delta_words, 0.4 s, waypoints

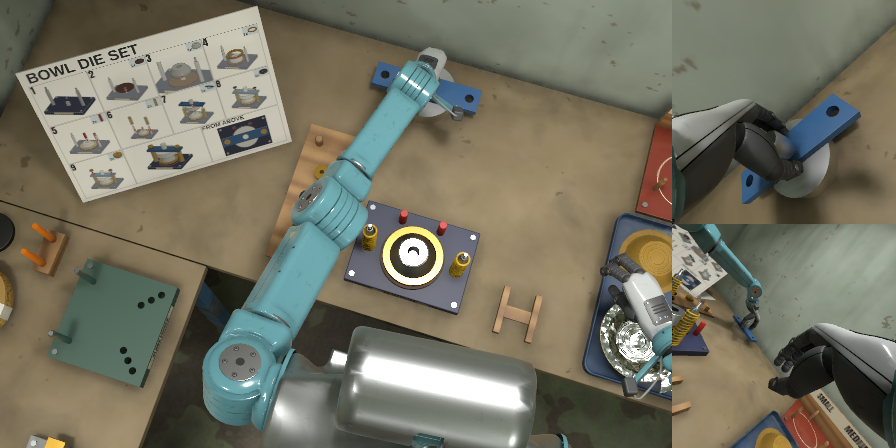R 435 1296 275, -17 86 48, -25 -51 83, 19, tips 15 30 125, 23 64 125, 6 64 125. L 162 1440 692, 0 100 0, -31 0 -95, 42, tips 15 -19 124, 21 -75 125, 4 -76 125. Base. Camera 1489, -1 96 28, 100 1 0

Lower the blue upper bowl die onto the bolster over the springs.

R open 1t500500500i500500500m500499500 L left 1 up 6 near 1 close 15t505455482i499533489m500519494 B500500500
